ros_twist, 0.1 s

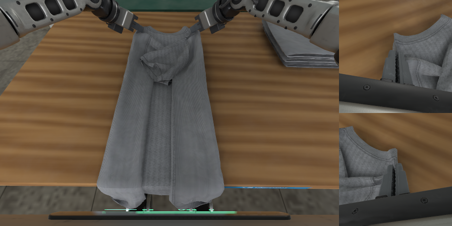R 694 -92 51, 53 49 -69, 65 -76 -3, 3. L 694 112 52, 53 -49 -69, -66 -75 3, 3. Base. Head 0 57. Camera 110 0 378, 54 0 -84, 0 -100 0

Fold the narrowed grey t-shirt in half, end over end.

right_twist: {linear: {x: 0.017, y: -0.003, z: 0.079}, angular: {x: 0.03, y: -0.15, z: -0.09}}
right_gripper: {position: 0.000}
left_twist: {linear: {x: 0.016, y: 0.006, z: 0.077}, angular: {x: -0.04, y: -0.15, z: 0.15}}
left_gripper: {position: 0.000}
cmd_vel: {linear: {x: 0.000, y: 0.000}, angular: {z: 0.00}}
head: {pan: 0.00, tilt: 0.00}
